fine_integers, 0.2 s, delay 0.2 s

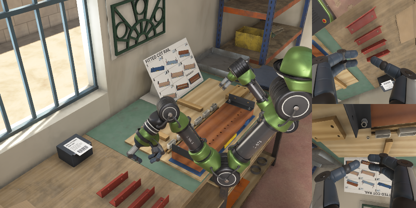R 533 -246 164, 52 -16 -84, 9 99 -13, 16, tips 0 -17 130, 12 16 131, -12 16 131. L 470 500 194, 6 5 -100, 55 83 7, 26, tips 0 22 129, 12 -21 130, -12 -21 130. Base. Camera -137 1187 1033, 53 -66 -54, -79 -62 -2
53322,-24606,16364,640,25747,-2001,1638,0,-1715,12955,1151,1625,13103,-1152,1640,13105,46980,49988,19447,8988,29693,1039,2605,0,2223,12924,1152,-2110,13024,-1151,-2073,13038,0,0,0

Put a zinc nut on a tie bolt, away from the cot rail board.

54295,-24660,16338,6245,21367,1915,1613,0,-1709,12991,1151,1615,13110,-1151,1630,13112,46997,49965,19455,8988,29691,1037,2643,0,2242,12932,1152,-2134,13035,-1151,-2098,13050,0,1,3
